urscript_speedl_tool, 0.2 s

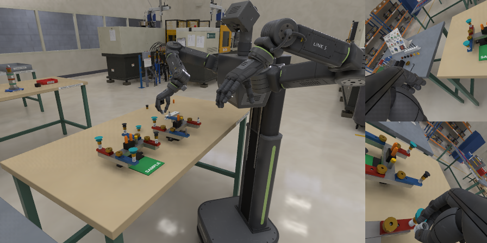R -102 365 1111, -4 100 -2, -95 -4 -30, 6, tips 12 30 104, 20 48 105, 5 49 105, -8 35 47, -18 35 43. L 147 172 603, 0 100 0, 97 0 24, 81, tips 13 10 103, 18 -89 104, 3 -89 105, -11 -90 102, -24 -88 86. Base. Camera 521, 0 36 93, 100 0 0

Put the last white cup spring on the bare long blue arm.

speedl(in_tool([0.196, -0.106, -0.047, -0.01, -0.01, -0.15]), a=5) # right
rq_move(255) # right
set_thumb([0.000, 0.000, 0.000]) # right
set_index([0.000, 0.000, 0.000]) # right
set_middle([0.000, 0.000, 0.000]) # right
set_ring([0.000, 0.000, 0.000]) # right
set_little([0.000, 0.000, 0.000]) # right
speedl(in_tool([-0.002, 0.000, 0.001, 0.00, 0.00, 0.00]), a=5) # left
rq_move(0) # left
set_thumb([0.000, 0.000, 0.000]) # left
set_index([0.000, 0.000, 0.000]) # left
set_middle([0.000, 0.000, 0.000]) # left
set_ring([0.000, 0.000, 0.000]) # left
set_little([0.000, 0.000, 0.000]) # left
set_base([0.000, 0.000, 0.00])
